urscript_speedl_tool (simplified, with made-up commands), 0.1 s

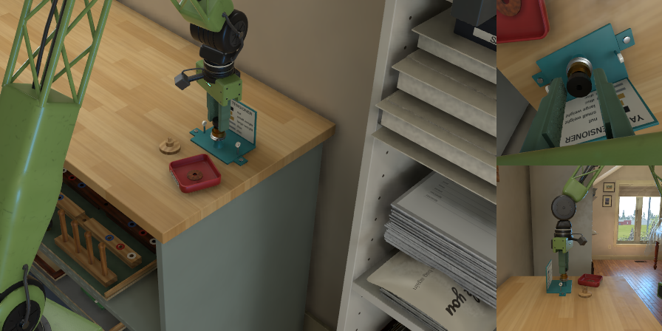R -34 1068 1449, 0 100 0, -55 0 83, 33. Camera 1130, 2 63 77, 100 -3 0

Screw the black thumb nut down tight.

speedl(in_tool([0.000, 0.004, 0.000, 0.00, -0.01, -0.25]), a=5)
rq_move(213)
